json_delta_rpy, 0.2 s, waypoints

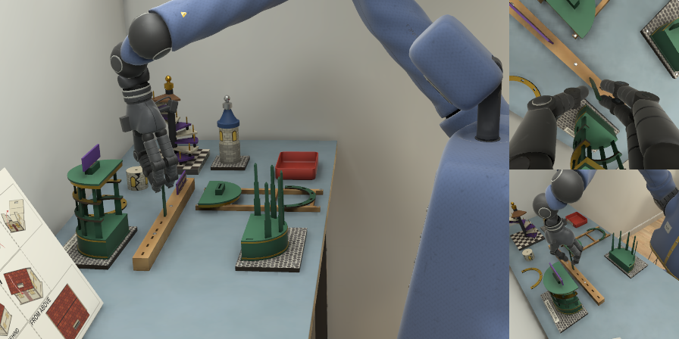R 731 96 916, -13 -6 -99, -91 41 10, 18, tips 0 -21 176, 15 20 178, -15 19 178. Base. Camera -379 1403 1543, 52 -79 -34, -84 -54 -4

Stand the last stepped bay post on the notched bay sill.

{"arm": {"position": {"x": -1.0, "y": 0.1, "z": -6.1}, "rotation": {"roll": 0.1, "pitch": -0.1, "yaw": 0.0}, "thumb": {"thumb_x": 0.0, "thumb_y": 0.4, "thumb_z": -0.4}, "index": {"index_x": 0.0, "index_y": 0.1, "index_z": 0.1}, "middle": {"middle_x": 0.0, "middle_y": 0.1, "middle_z": -0.3}}}
